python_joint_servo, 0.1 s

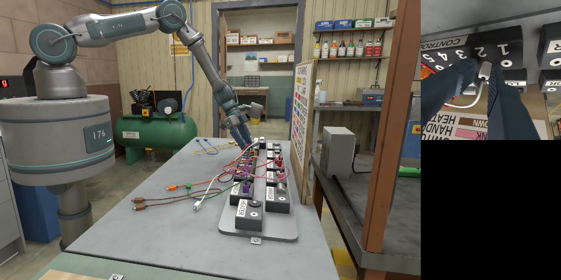R joints -35 68 81 -68 31 124, 663 296 936, 49 -24 -84, 49 87 4, 21. Torso joints 411. Base. Camera 735 -749 1237, -22 94 -25, 97 22 -2
arm.servo_j([-0.608, 1.195, 1.410, -1.181, 0.540, 2.171])
arm.gripper.move(0.021)
torso.move(0.411)
base.move(0.000, 0.000, 0.000)

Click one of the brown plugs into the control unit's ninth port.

arm.servo_j([-0.630, 1.113, 1.487, -1.149, 0.574, 2.104])
